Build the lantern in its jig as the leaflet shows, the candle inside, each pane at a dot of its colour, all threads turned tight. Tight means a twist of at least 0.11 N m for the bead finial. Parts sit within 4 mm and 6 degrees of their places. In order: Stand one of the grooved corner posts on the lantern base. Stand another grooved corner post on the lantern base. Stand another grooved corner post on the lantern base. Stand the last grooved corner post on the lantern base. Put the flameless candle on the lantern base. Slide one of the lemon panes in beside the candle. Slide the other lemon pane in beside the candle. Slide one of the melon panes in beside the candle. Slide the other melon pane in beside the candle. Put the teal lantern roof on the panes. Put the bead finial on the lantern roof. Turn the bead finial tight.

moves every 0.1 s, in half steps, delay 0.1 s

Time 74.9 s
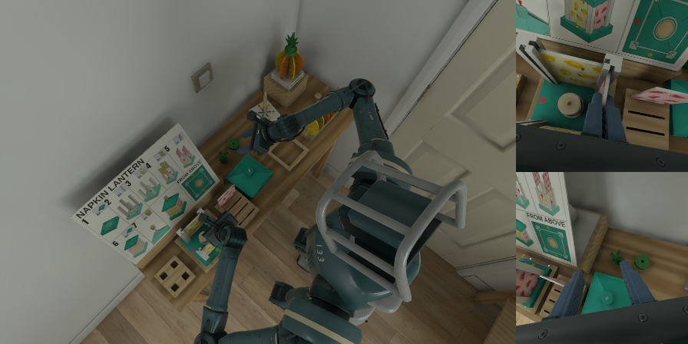C567 R482751382435575514520499598050e582723412 L452782319454579539567502574003e465750224

hold
hold
hold
hold
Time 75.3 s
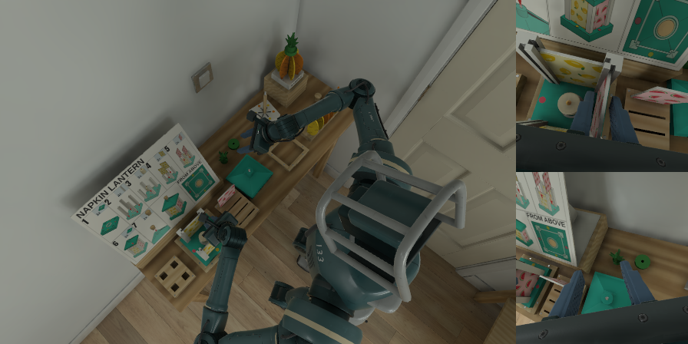C567 R482751382435575514520499598050e582723412 L452782319454579539567502574022e465750224

L500486500
L500462500
L500442504500504500500
L503434510500514500500
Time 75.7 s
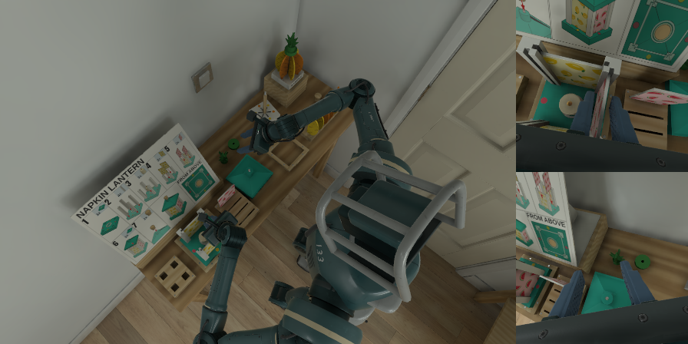C567 R482751382435575514520499598050e582723412 L452779319454579539567502574022e464749224

L505442516500524500500
L507464522498532500500
L509482526500538500500
L511490529500540500500
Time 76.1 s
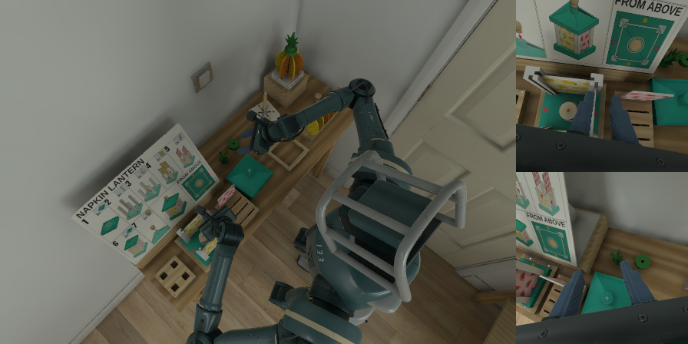C567 R482751382435575514520499598050e582723412 L453767322460580545577502563022e461743225

L511494527500540500500
L511496529500540500500
L511498529500540500500
L513498529500540500500
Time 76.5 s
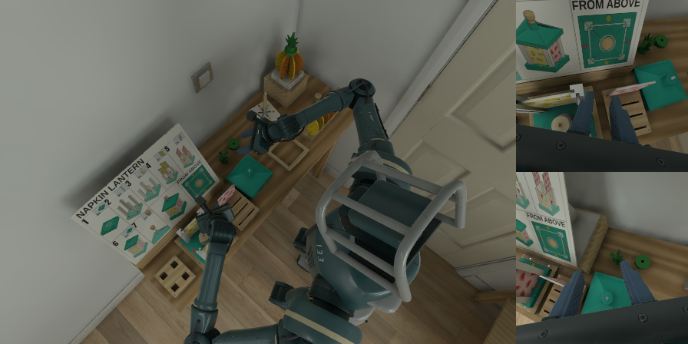C567 R482751382435575514520499598050e582723412 L455766328475580554592502539022e460741225

L513500529500540500500
L513502527500540500500
L511504525502540500500
L511508525502538498500
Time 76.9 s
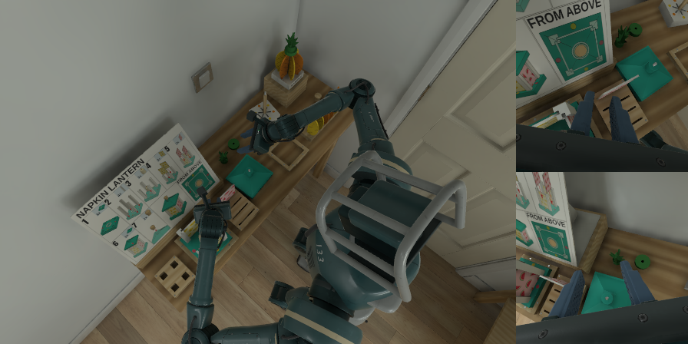C567 R482751382435575514520499598050e582723412 L458766334492581559599502511022e459739228

L511512523500540500500
L511514521500540500500
L509516520500540500500
L509516518500540500500
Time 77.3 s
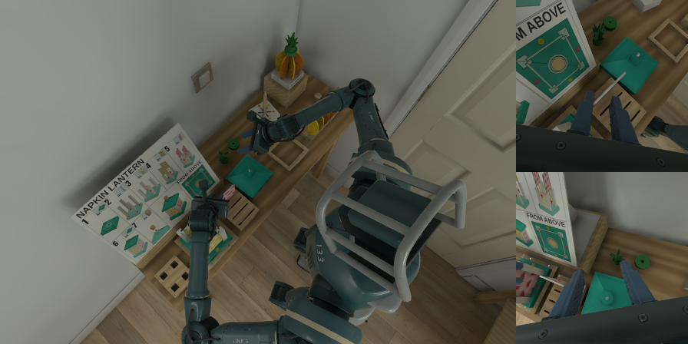C567 R482751382435575514520499598050e582723412 L460768339510581558598501482022e458739232

L509518518500540500500
L509518518500538500500
L511516519500538500500
L509516516500538500500
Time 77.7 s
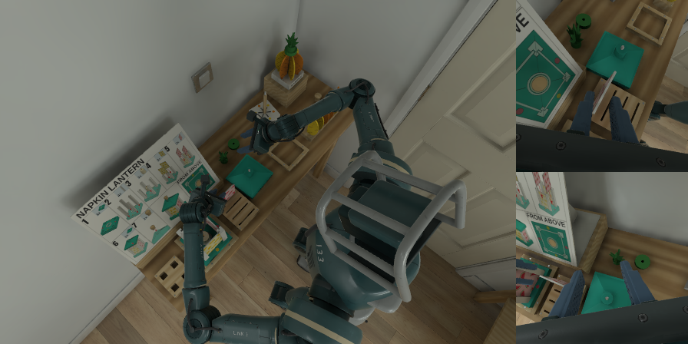C567 R482751382435575514520499598050e582723412 L462772343527581553589500455022e459740240

L507514514500534500500
L505512512500526500500
L504508506500516500500
L502504502
